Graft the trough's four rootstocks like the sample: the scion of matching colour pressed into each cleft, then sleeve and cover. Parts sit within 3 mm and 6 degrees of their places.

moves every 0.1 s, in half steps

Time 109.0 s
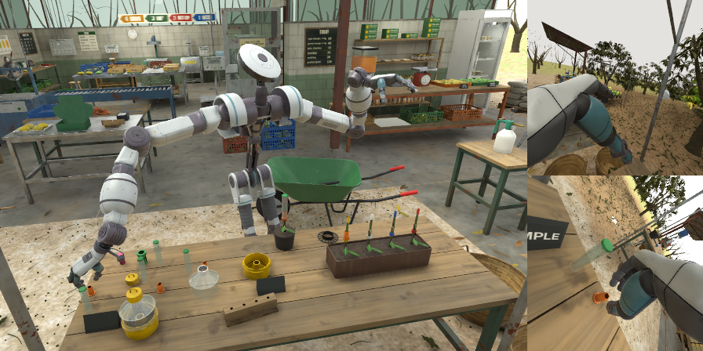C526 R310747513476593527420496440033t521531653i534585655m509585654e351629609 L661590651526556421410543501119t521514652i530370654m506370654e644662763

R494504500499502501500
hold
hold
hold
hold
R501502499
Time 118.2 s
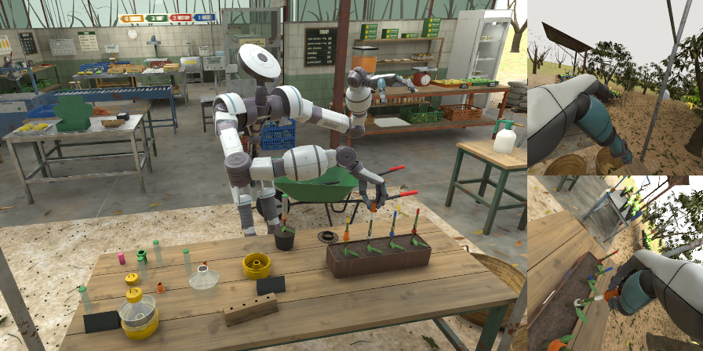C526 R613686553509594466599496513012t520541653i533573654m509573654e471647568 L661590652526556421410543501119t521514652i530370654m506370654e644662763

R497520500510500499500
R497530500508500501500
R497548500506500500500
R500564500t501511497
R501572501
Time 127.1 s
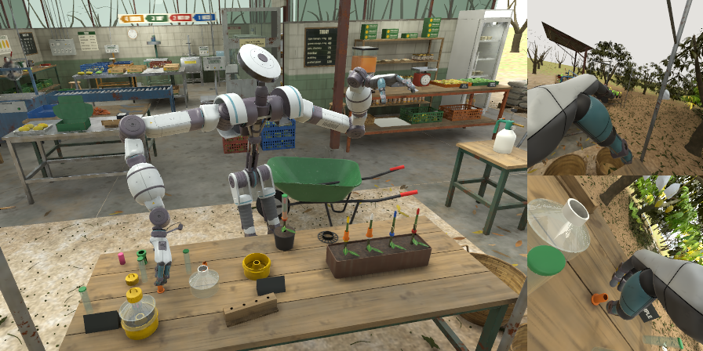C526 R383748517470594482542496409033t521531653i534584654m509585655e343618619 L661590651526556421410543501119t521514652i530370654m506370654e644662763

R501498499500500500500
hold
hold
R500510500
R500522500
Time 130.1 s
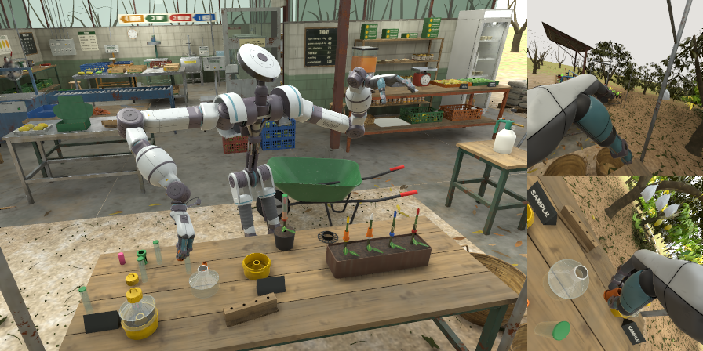C526 R411718522472594479551496414011t521542653i533574654m509572654e341611624 L661590652526556421410543501119t521514652i530370654m506370654e644662763

R605462516500484500500t500507498i500496499
R607472518500486500500t500508498
R607474518501486499500t500507498
R608476519501486499500
R608474517500488500500
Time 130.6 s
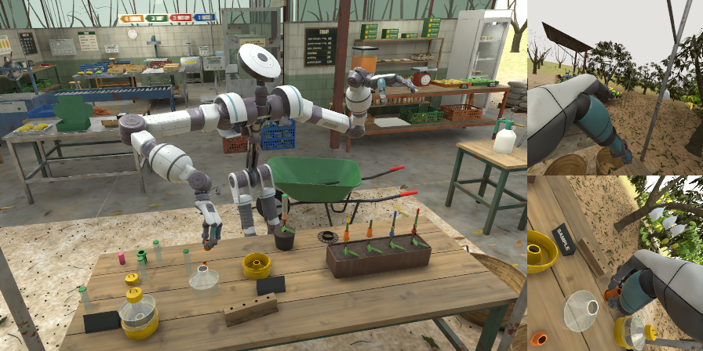C526 R439710526475594476562496421011t521541653i534574654m509572655e345617616 L661590651526556421410543501119t521514652i530370654m506370654e644662763

R609474518500488500500
R608474517500486500500
R607474518499486499500
R607476518500488500500
R608474519500488500500e556540443
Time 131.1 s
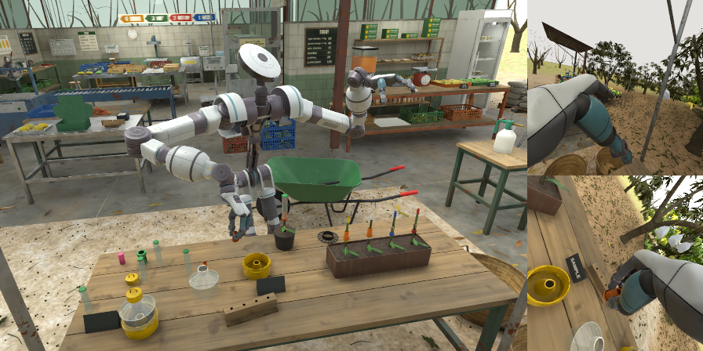C526 R468703531478594473570496429012t521541653i534574654m509572655e356628603 L661590651526556421410543501119t521514652i530370654m506370654e644662763

R609474518500486500500e560536441
R608474517500486500500e564534443
R608476517500486500500e569534445
R608474519499488499500
R608476519500488497500
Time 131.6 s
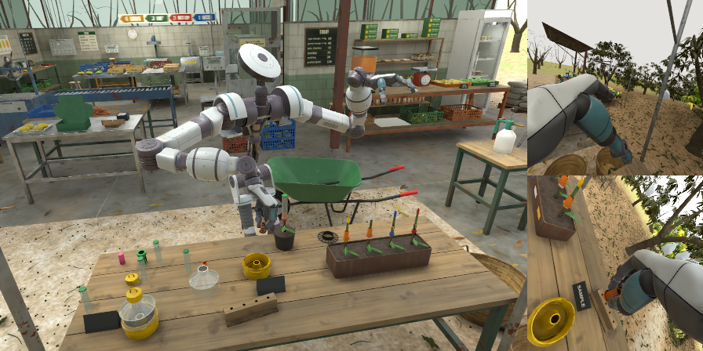C526 R497696535481594471578496438011t521541653i534574654m509572655e374638588 L661590651526556421410543501119t521514652i530370654m506370654e644662763

R608474519500486500500
R608474517500486500500
R608476517500488500500e591518452
R608474519500488500500e593512455
R608474519499486499500e595510459
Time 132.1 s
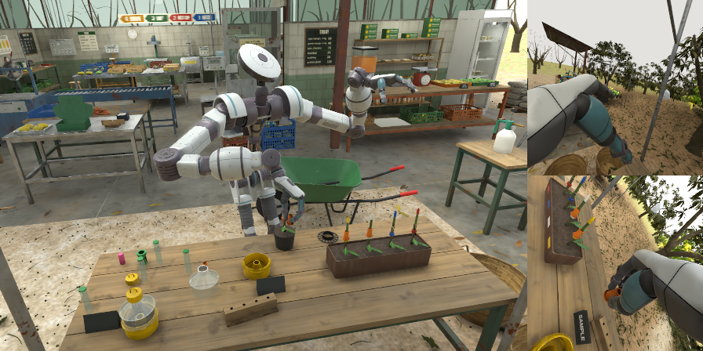C526 R526690540485594469585496447011t521541653i534574654m509572655e397644575 L661590651526556421410543501119t521514652i530370654m506370654e644662763

R608474519499486499500e596510466
R607474518500486500500e598508469
R608472517500486500500e599504474
R607478518500488500500e599502476
R608476519499488499500e600498481
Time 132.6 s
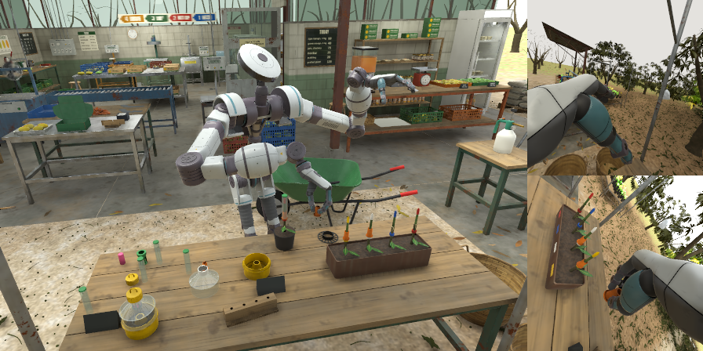C526 R555683545488594468591497458011t521541653i534574654m509572655e423645567 L661590651526556421410543501119t521514652i530370654m506370654e644662763

R608474519499486499500e599496485
R607474518499486499500e600494489
R607474518499486499500e598492493
R608476519500486497500t501509498i499495498e599490498
R609478518500486497500t501510497m500496498
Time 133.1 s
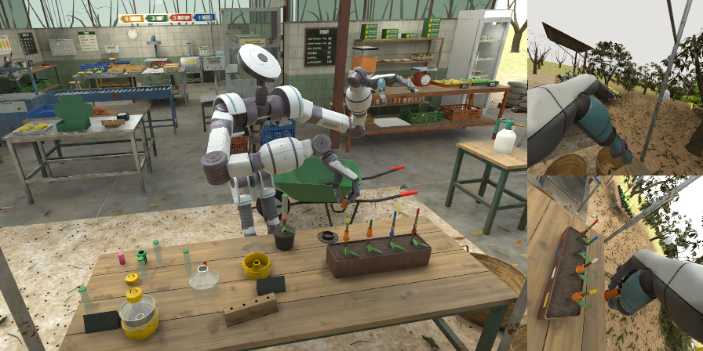C526 R583676549493594466595496469011t521541653i534574654m509572655e450643564 L661590651526556421410543501119t521514652i530370654m506370654e644662763

R609484518500486500500t501511497i498494498m500495498
R609490518500486500500
R609498518499486499500
R609506518499488499500e594496521
R609514518499488499500e593496527
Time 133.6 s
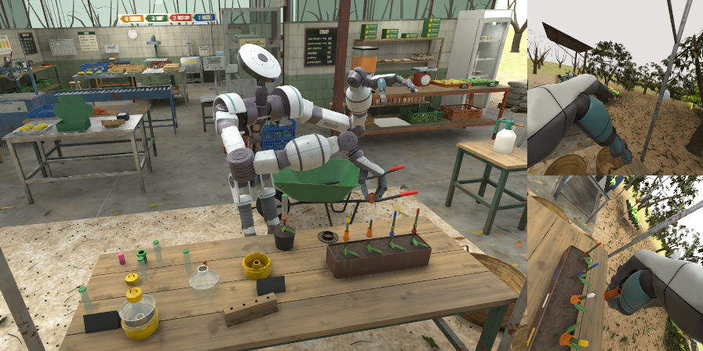C526 R613675554496594466598497481011t521541653i533574654m509572655e477642568 L661590651526556421410543501119t521514652i530370654m506370654e644662763

R609518518500488497500e592498531
R608524519500486497500
R607526518499486499500
R608524517497486497500
R608522517497488497500
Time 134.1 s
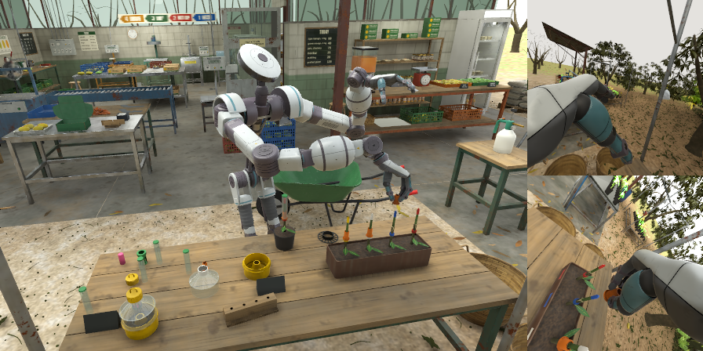C526 R642680559500594466600497493011t521541653i533574654m509572655e503641578 L661590651526556421410543501119t521514652i530370654m506370654e644662763

R605522516499488499500e597492558
R601522518499488499500e594472561
R584518514500490497500e578460552
R559512509500492497500e556464539
R531508502e530480522
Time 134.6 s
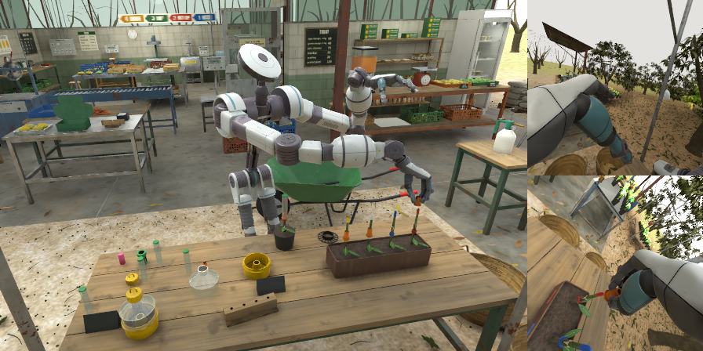C526 R666685563504594466600497502011t521541653i533574654m509572655e525634593 L662590652526556421410543501119t521514652i530370654m506370654e644662763

R511502498499498499500
Rt501509498i499495499m500496499
Rt501507499i500496499m500497499
Rt501507498
R499504499503500500500
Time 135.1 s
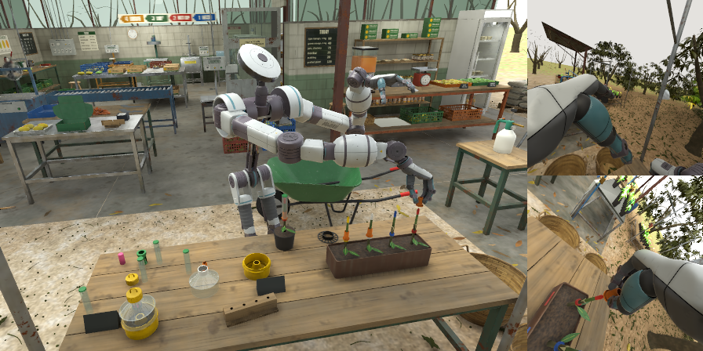C526 R667685563505594466600496503012t522541653i534574655m509572655e527633594 L661590651526556421410543501119t521514652i530370654m506370654e644662763

R499508499507500499500e499498499
R499514496511500498500e500498500
R498518494514500498500e501502501
R498536494513500499500e502514506
R500558497e504528507
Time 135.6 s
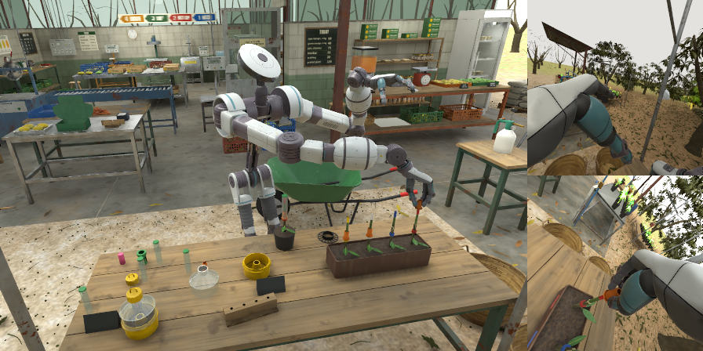C526 R667690562506597475600495503012t522541653i534574655m509572655e527634595 L661590651526556421410543501119t521514652i530370654m506370654e644662763

R500572500e504536510
R501576501e503538513
R500564500
R500550500
R500534500
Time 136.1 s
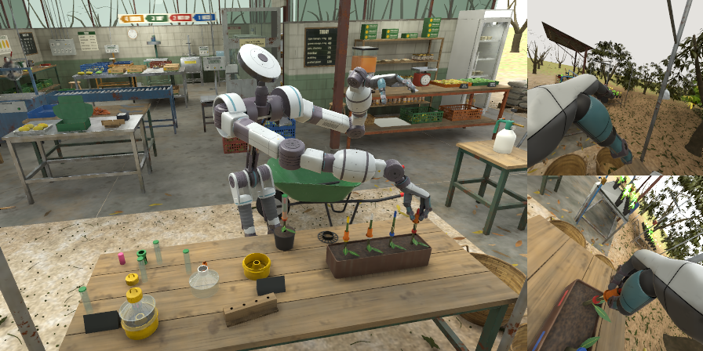C526 R667707562505597476600495503012t522541653i534574655m509572655e529643598 L661590651526556421410543501119t521514652i530370654m506370654e644662763

R500524500
R500518500
R500508500
R500502500
hold
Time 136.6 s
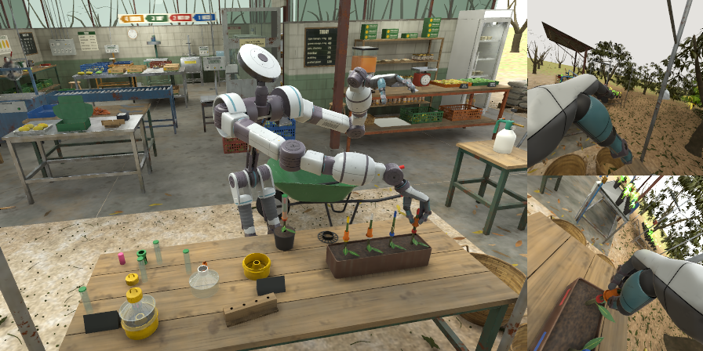C526 R667711562505597475600495503012t522541653i534574655m509572655e529645599 L661590651526556421410543501119t521514652i530370654m506370654e644662763

hold
R500508500
R500522500499500499500
R500532500
R500530500
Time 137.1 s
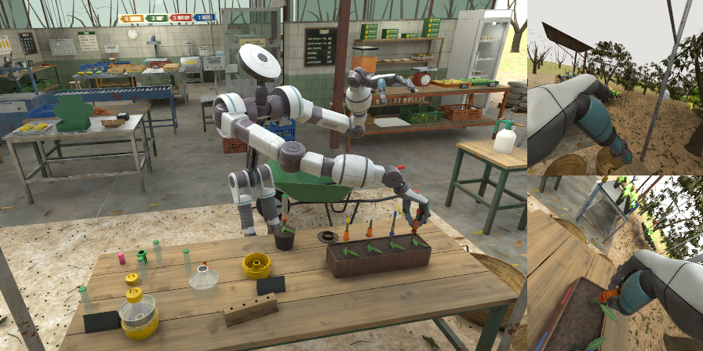C526 R667714562506597475600495503012t522541653i534574655m509572655e529648600 L661590652526556421410543501119t521514652i530370654m506370654e644662763

R500520500t500503499i499498499m500498499
R499512501t500499500i500499500m500499500
Ri500501500m500501500
R500502500t500499500
Rt500499500i500501500m500502500
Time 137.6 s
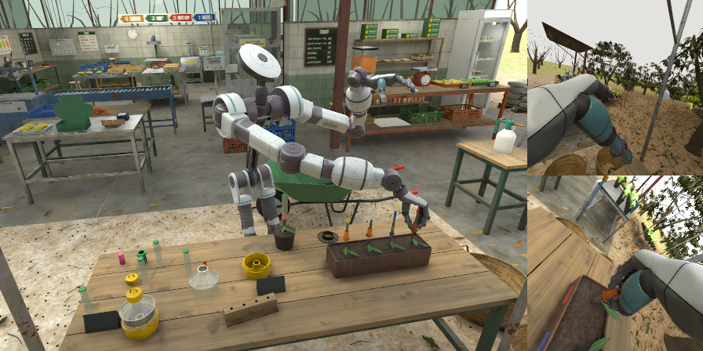C526 R667718562506597475600494503014t522540653i534575655m509573655e530649601 L661590652526556421410543501119t521514652i530370654m506370654e644662763

Rt500498500i500502500m500502500
Rt500495500i500506500m500507500
Rt500492500i500509500m500512499
Rm500510499
Rt500496500
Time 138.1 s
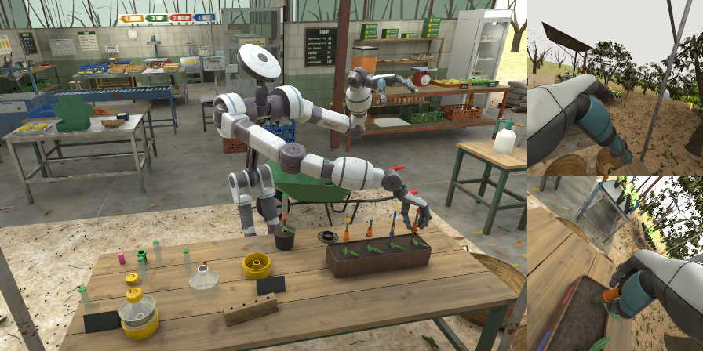C526 R667718562506597475600494503031t522532653i534583655m509584654e530649601 L661590651526556421410543501119t521514652i530370654m506370654e644662763

Rm500501500
R500496500
R500482500
R500460500
R500432500e490462480
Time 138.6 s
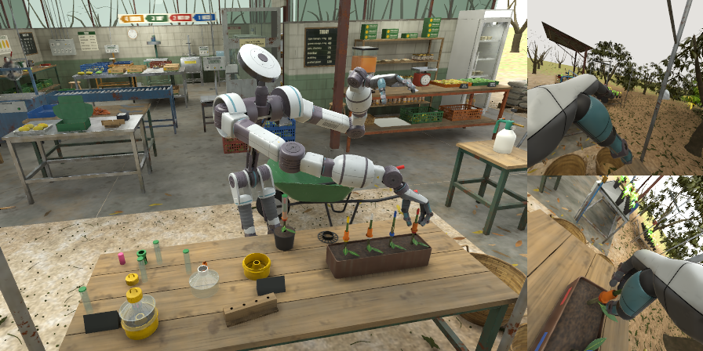C526 R667713563506597475600494503033t521531653i534585655m509585654e529647600 L661590651526556421410543501119t521514652i530370654m506370654e644662763

R500412500e489450475
R499396499e489444475
R490400501e482450473
R463412498500502500500e452458452
R431434494500504500500e421468431
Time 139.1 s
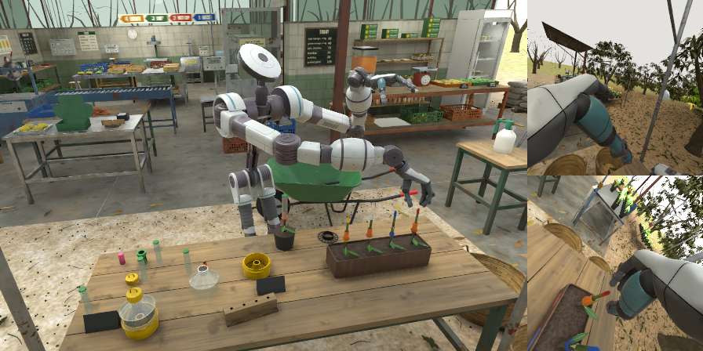C526 R662688563506596474600494502033t521531653i534585655m509585654e523634591 L662590652526556421410543501119t521514652i530370654m506370654e644662763

R406460493501506501500e400482423
R393474491501506501500e393488427
R390482493501506501500e391490434
R391480495501504501500e392488444
R393482496501504501500
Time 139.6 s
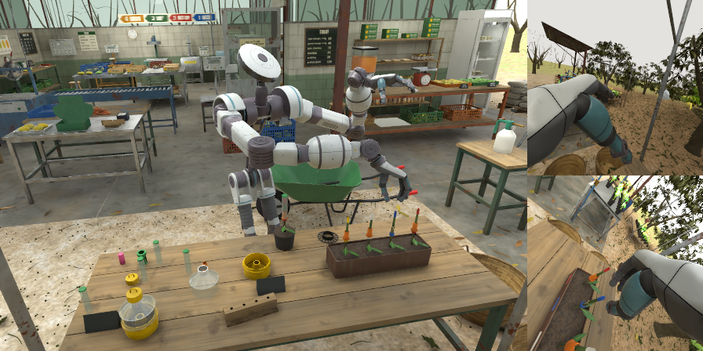C526 R635681561505596473600494497033t521531653i534585655m509585654e495630573 L661590651526556421410543501119t521514652i530370654m506370654e644662763

R391482495501506501500
R390486493500506503500
R389492492500506503500e400490471
R390498493503506503500e398492475
R390506493503506503500e396498482
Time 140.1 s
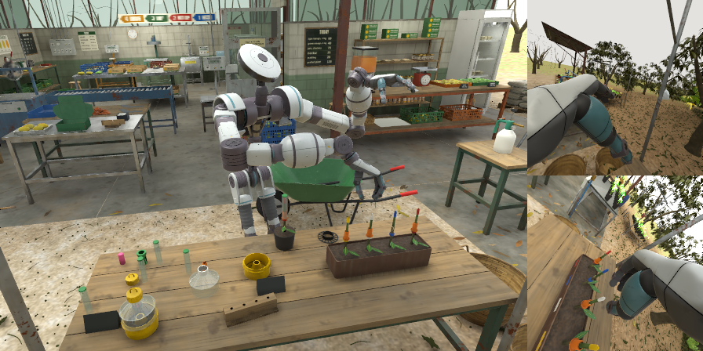C526 R606678559504596472599494492033t521531653i534585655m509585654e467629564 L661590651526556421410543501119t521514652i530370654m506370654e644662763

R390516493501506501500e397506487
R391520495500506503500e397508492
R391530495e400512498
R394530495501504501500e398512502
R396534494501506501500e397512508
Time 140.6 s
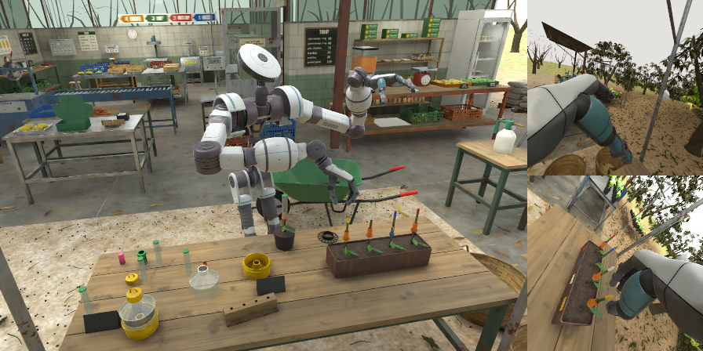C526 R577684558502596472599494487033t521531653i534585655m509585654e440631562 L661590651526556421410543501119t521514652i530370654m506370654e644662763

R396542494501506501500e400514511
R397538492500506503500
R397544495500506503500
R400542495500506500500
R400544495501506501500
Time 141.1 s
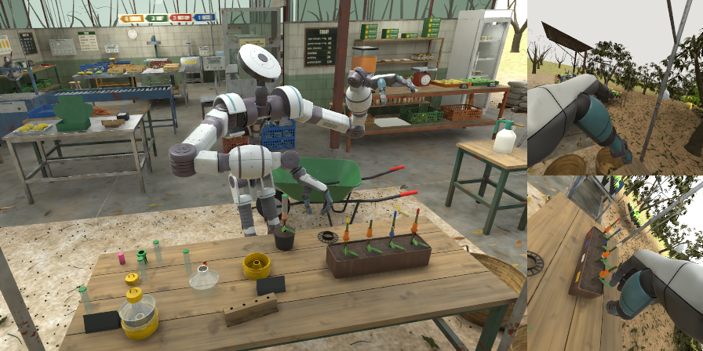C526 R550695557500596471598495482033t521531653i534585655m509585654e413635567 L661590651526556421410543501119t521514652i530370654m506370654e644662763

R400544495500506503500e409502533
R401544494499506501500e409498535
R401542494500506500500e408498541
R400546495501504501500e411500544
R398542494500504503500e413494547
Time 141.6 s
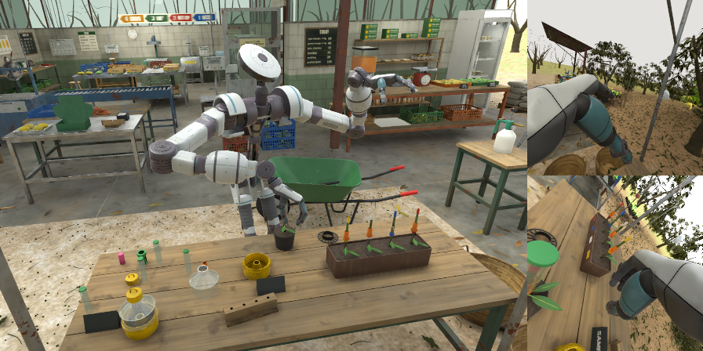C526 R524706555498596471597495478033t521531653i534585655m509585654e389636577 L661590652526556421410543501119t521514652i530370654m506370654e644662763

R398546494500506503500e418492549
R400544495500506500500
R401542494500506500500
R400544495500506500500
R400542495
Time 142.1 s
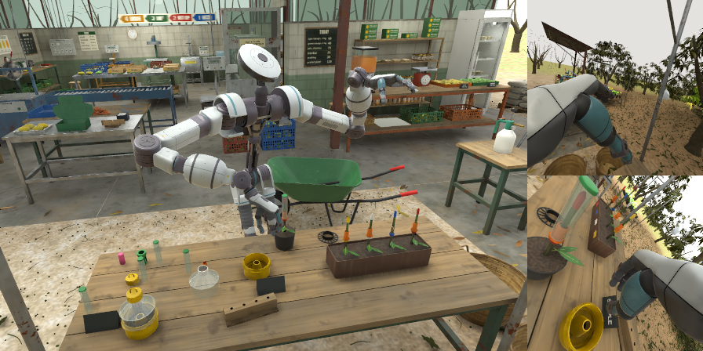C526 R499716554496595470596495473033t521531653i534585655m509585654e368633592 L661590651526556421410543501119t521514652i530370654m506370654e644662763

R400544495499504501500
R401544494500506503500
R400544495501506501500
R400542495500506500500
R400544495499506501500
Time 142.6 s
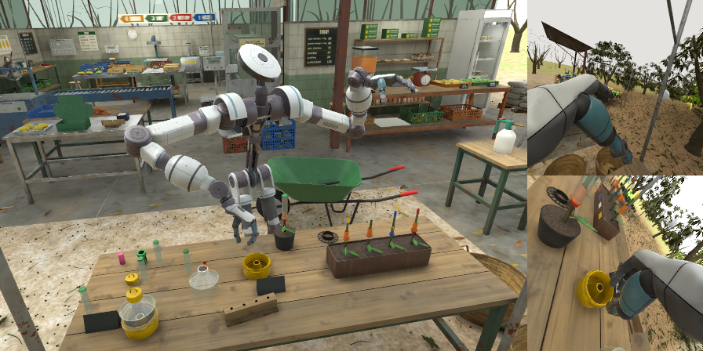C526 R470729553494595470595496468033t521531653i534585655m509585654e353627606 L661590651526556421410543501119t521514652i530370654m506370654e644662763

R401544494499506501500
R400544492500506500500
R400544495500506500500
R400544495
R401542494499504501500
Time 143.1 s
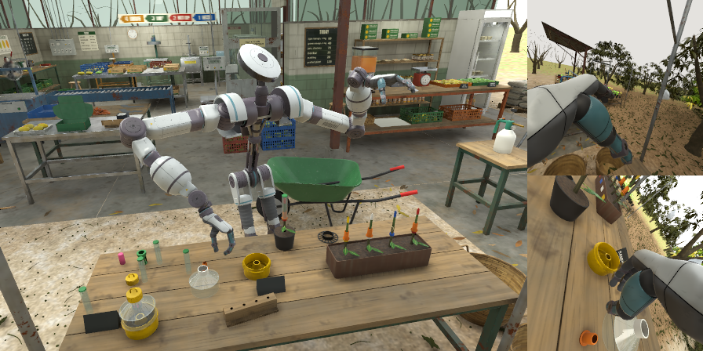C526 R443740551493595470593496464033t521531653i534585655m509585654e344620617 L661590651526556421410543501119t521514652i530370654m506370654e644662763

R404540494500506503500e480488531
R414538496501506501500e484494527
R437528495500504500500e487500522
R456524502e492502515
R482504495e497496505
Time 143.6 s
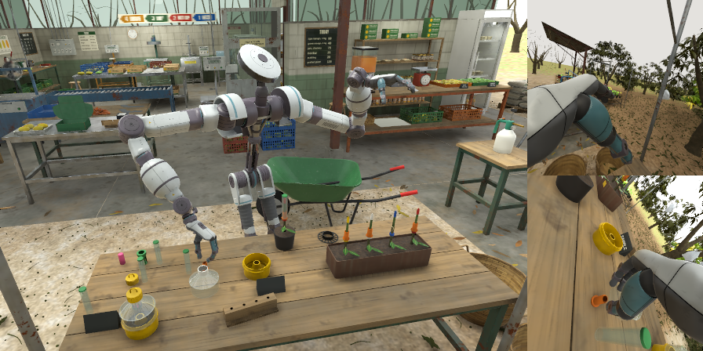C526 R426748550491595470592496461033t521531653i534585655m509585654e341618624 L661590651526556421410543501119t521514652i530370654m506370654e644662763

Re499498501
hold
hold
R500514500
R500526500
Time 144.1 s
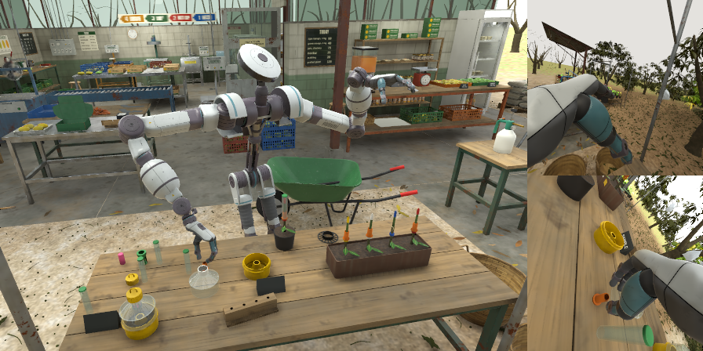C526 R425750550491595470592496461033t521531653i534585655m509585654e341619624 L661590652526556421410543501119t521514652i530370654m506370654e644662763

R501540501499502501500
R501542501t500501500i499498500m500499500
R500538500t500505500i499494500m500495500
R500530500
R500516500i500494500m500495500
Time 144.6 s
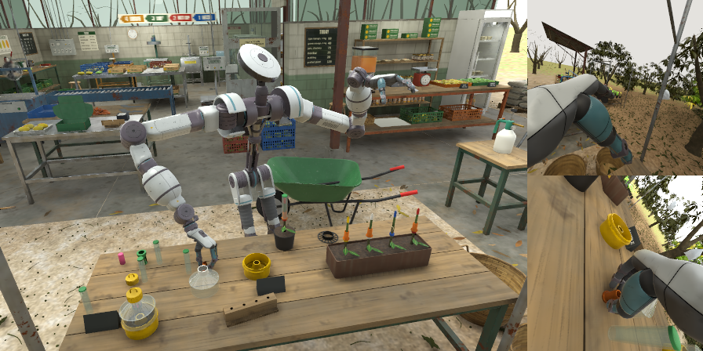C526 R426759551490595470592497460025t522535653i533579655m509581654e343624620 L661590651526556421410543501119t521514652i530370654m506370654e644662763

Rt500503500i500494500m500495500
Rt500503500i500494500m500495500
Rt500503500i500494500m500495500
Rt500504500i500494500m500495500
Rt500499500i500499500m500495500
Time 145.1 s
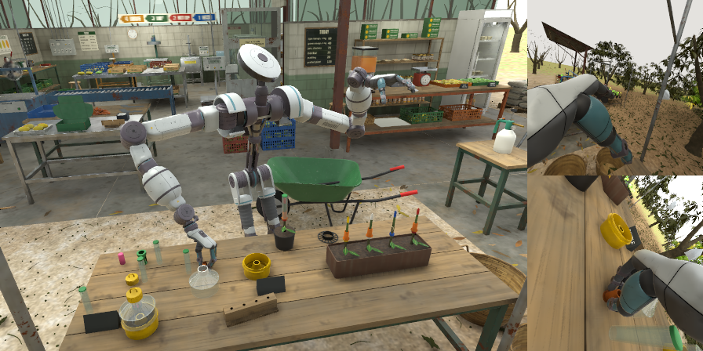C526 R425759551490595470592497460015t521538653i534572655m509573654e343624619 L661590652526556421410543501119t521514652i530370654m506370654e644662763

Rm500495500
Rm500495500
R500498500t500505499i500496499m500500499
R501484501t500510498i500494498m499499498
R508468501t501514497i499493498m499498498
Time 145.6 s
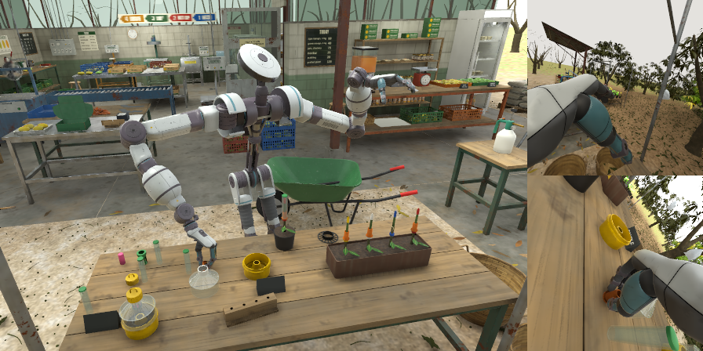C526 R426757551490595470592496460013t521538653i534571655m509571654e343624620 L661590651526556421410543501119t521514652i530370654m506370654e644662763

R531452502500498500500t501510498i499495499
R556442504500496500500t502508498
R581444504500496500500
R593450503500496500500i499494498
R600454502500494500500
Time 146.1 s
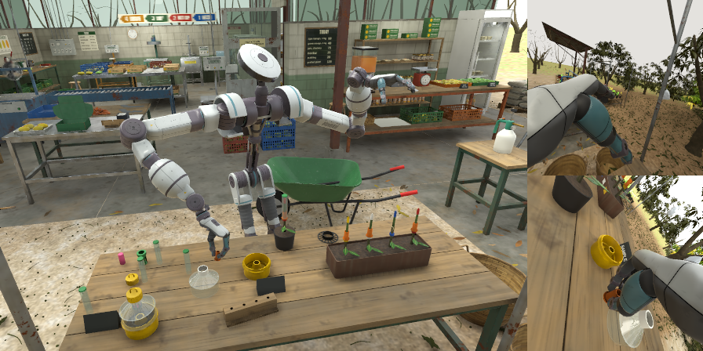C526 R444743551491595469593496463012t521539653i534571655m509571654e344622618 L661590652526556421410543501119t521514652i530370654m506370654e644662763

R599454503
R600454505500496500500
R599454503499494499500
R599454503500494497500
R599454503500494500500
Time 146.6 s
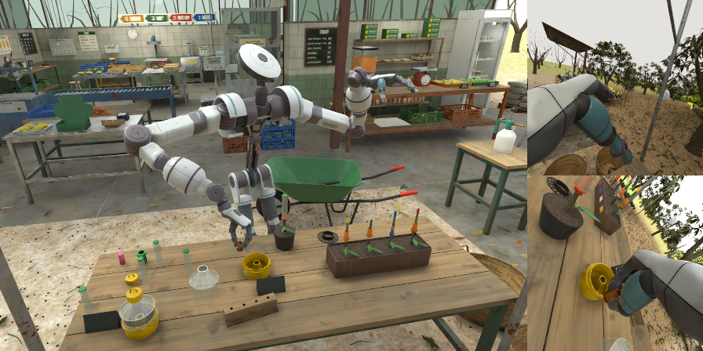C526 R470731552493595469594496467012t521539653i534571655m509571654e352626607 L661590652526556421410543501119t521514652i530370654m506370654e644662763

R600454505500494500500
R599454503
R599454503499496499500
R600454505500494500500e559510443
R600454505500494500500e567506440
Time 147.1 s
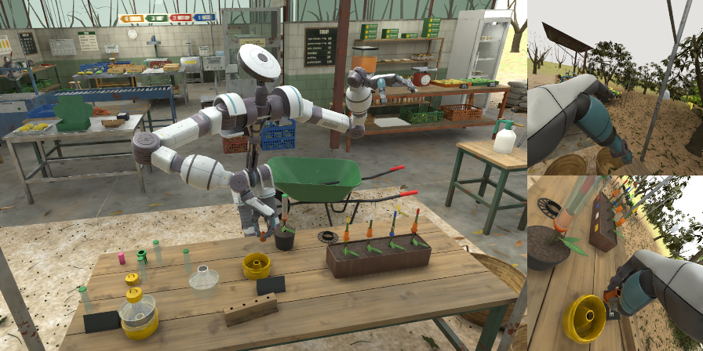C526 R494721553494595469596496471012t521539653i534571655m509571654e366631593 L661590651526556421410543501119t521514652i530370654m506370654e644662763

R600452502500494500500
R599454503
R599454503499496499500
R597456505499494499500
R599454503e585494451
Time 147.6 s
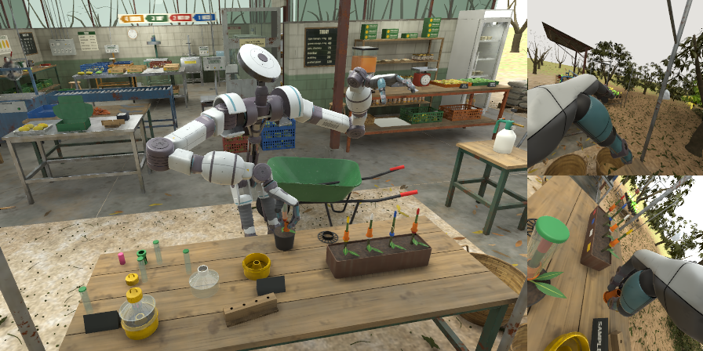C526 R523707554496595468597496476012t521539653i534571655m509571654e386632579 L661590651526556421410543501119t521514652i530370654m506370654e644662763

R599454503500496500500
R600452502500494500500
R599456503500494500500
R599454503499496499500e593486466
R599454506499496499500
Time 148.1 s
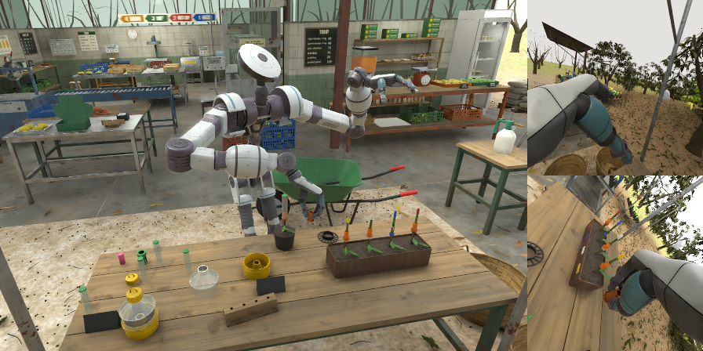C526 R550695555497595468598496480012t521539653i534571655m509571654e410630568 L661590651526556421410543501119t521514652i530370654m506370654e644662763

R597452505499494499500
R597454505500494500500
R599454503500494500500i498493497m500498499e596478482
R602456503499494499500e597476486
R602456503499494499500
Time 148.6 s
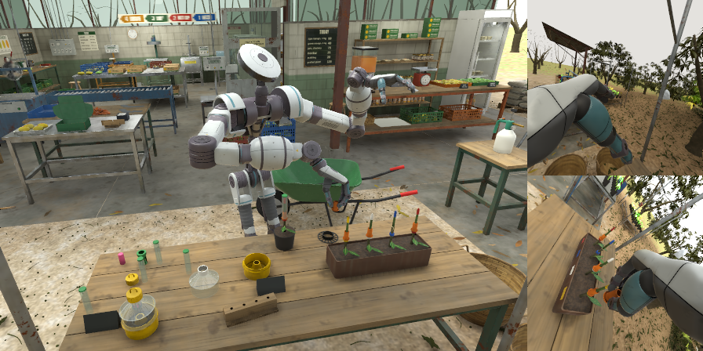C526 R576683556499595468599496485012t521539653i534570655m509571654e435625562 L661590651526556421410543501119t521514652i530370654m506370654e644662763

R600460505
R602466503499496499500
R605480504499494499500t502510498e602490503
R607496504499494499500t503511497m500497499e604494509
R609510505499494499500t503512497i498492497e604504515
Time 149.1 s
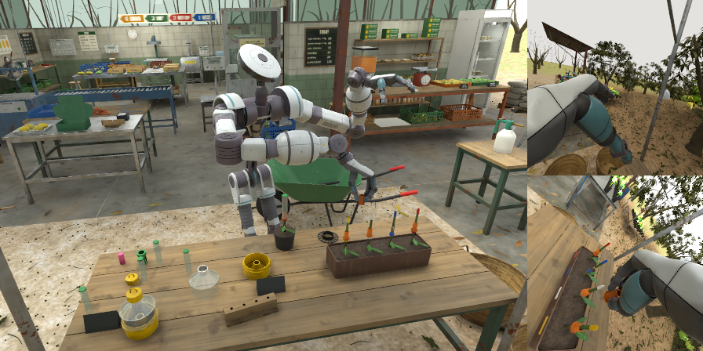C526 R604678557500595468599496490011t521539653i534571655m509571654e462622563 L661590651526556421410543501119t521514652i530370654m506370654e644662763

R607516504e601510520
R606524505499496499500e602516525
R605524504499494499500e600518529
R602524503499494499500e596518533
R593520503499494499500e587516535
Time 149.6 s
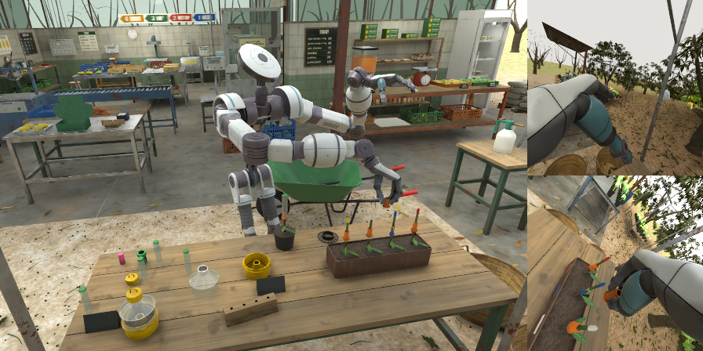C526 R632683558501595468600497494011t521539653i533571655m509571654e489625570 L661590651526556421410543501119t521514652i530370654m506370654e644662763

R572518503e567512531
R548510500497498497500
R523506499
hold
Rt502508498i499493498m500499499
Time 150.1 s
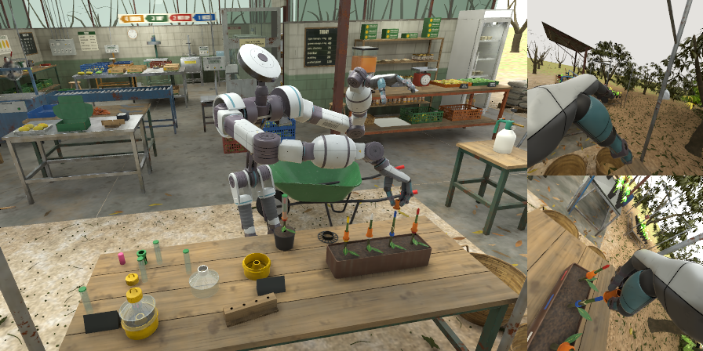C526 R641685558502595468600496495011t521539653i533571655m509571654e500627575 L661590652526556421410543501119t521514652i530370654m506370654e644662763

Rm500499500
hold
hold
R500498500504500499500
R499498499509500498500
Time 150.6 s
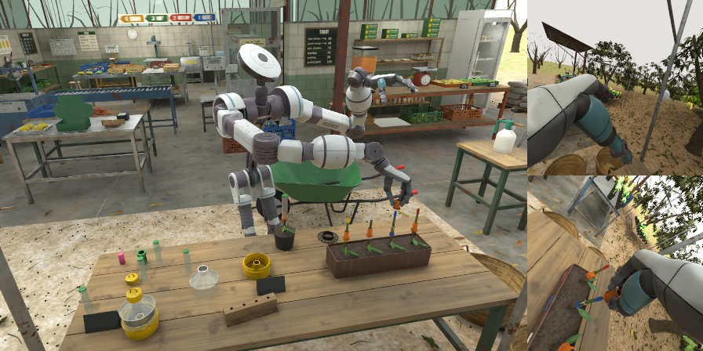C526 R641685558503595469600495495012t521539653i534571655m509571654e500627575 L661590652526556421410543501119t521514652i530370654m506370654e644662763

R497500497511500498500
R499500499514500498500
R500500500514500498500
R501498499511500498500
hold
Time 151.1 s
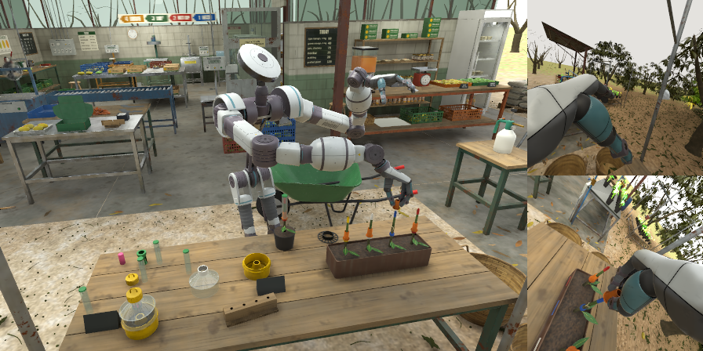C526 R641685558505598480600494495012t521539653i534571655m509571654e499629575 L661590651526556421410543501119t521514652i530370654m506370654e644662763

hold
hold
R499512501497500497500
R499526501496500496500
R499548501
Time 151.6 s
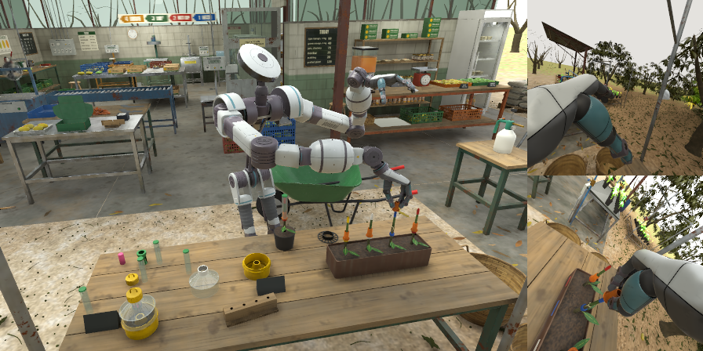C526 R640689558507597478600492495012t521539653i534571655m509571654e498631574 L661590652526556421410543501119t521514652i530370654m506370654e644662763

R500560500e500526503
R500574500e502532506
R500576500e504536507
R501566501
R500548500
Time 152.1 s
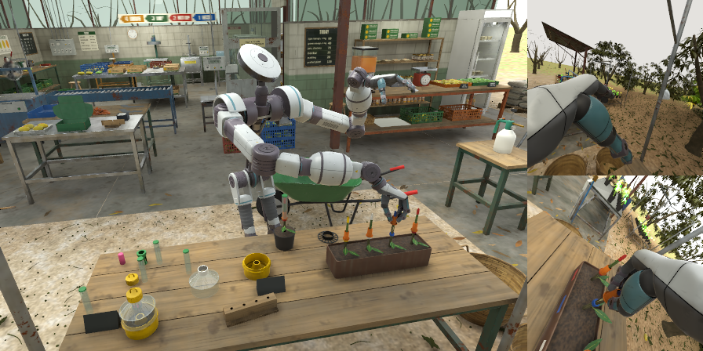C526 R641705558507597478600492495012t521539653i534571655m509571654e498640576 L661590651526556421410543501119t521514652i530370654m506370654e644662763

R500534500
R499524499
R499514501
hold
R500500500
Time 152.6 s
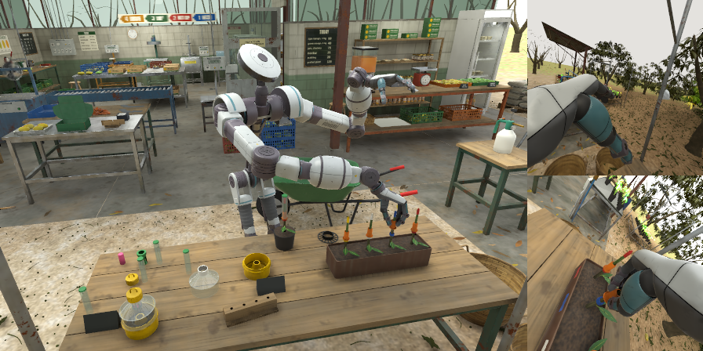C526 R640711558507597478600492495012t521539653i534571655m509571654e499643577 L661590651526556421410543501119t521514652i530370654m506370654e644662763

hold
R500502500
R500514500503500500500
R500528497
R500534497503500500500
